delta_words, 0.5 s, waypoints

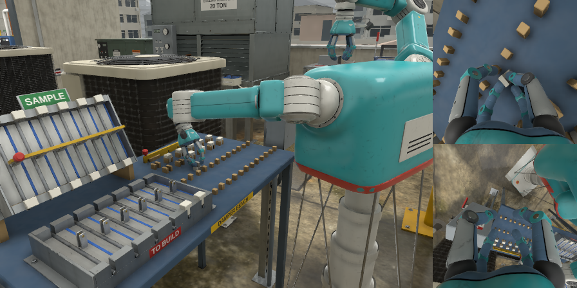R 454 92 1194, -1 100 0, -82 0 -57, 40, tips 0 -27 123, 26 0 123, 0 26 123, -26 0 123. L -78 460 1076, 34 87 -36, -71 -2 -71, 7, tips 0 11 124, 24 0 123, 0 -9 121, -25 0 123. Base. Camera 488, 0 34 94, 100 1 0

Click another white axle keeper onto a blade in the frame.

R right 0 open 1t500500500i500500500m500500500r500500500 L up 9 close 7t500495498i500500500m500505498r500500500 B500500500
